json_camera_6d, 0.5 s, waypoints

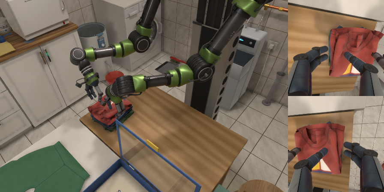R -259 9 1140, 10 83 55, -74 -31 60, 39, tips 0 -29 146, 12 27 147, -12 27 147. L -151 72 1067, -9 68 72, -74 -53 41, 40, tips 0 29 146, 12 -28 146, -12 -27 146. Base. Camera 909, -5 -71 -70
{"right": {"position": [-0.259, 0.009, 1.140], "rotation": [-0.662, 0.472, -0.582, -0.743, -0.307, 0.595], "gripper": 0.039, "thumb": [0.000, -0.029, 0.146], "index": [0.012, 0.027, 0.147], "middle": [-0.012, 0.027, 0.147]}, "left": {"position": [-0.151, 0.072, 1.067], "rotation": [-0.665, 0.500, -0.555, -0.742, -0.533, 0.408], "gripper": 0.040, "thumb": [0.000, 0.029, 0.146], "index": [0.012, -0.028, 0.146], "middle": [-0.012, -0.027, 0.146]}, "base": [0.000, 0.000, 0.000]}

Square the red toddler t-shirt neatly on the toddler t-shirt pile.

{"right": {"position": [-0.281, 0.034, 1.133], "rotation": [-0.665, 0.491, -0.563, -0.664, -0.043, 0.746], "gripper": 0.038, "thumb": [0.000, -0.027, 0.146], "index": [0.012, 0.027, 0.147], "middle": [-0.012, 0.027, 0.147]}, "left": {"position": [-0.151, 0.072, 1.067], "rotation": [-0.665, 0.500, -0.556, -0.742, -0.533, 0.408], "gripper": 0.040, "thumb": [0.000, 0.030, 0.146], "index": [0.012, -0.027, 0.146], "middle": [-0.012, -0.027, 0.146]}, "base": [0.000, 0.000, 0.000]}
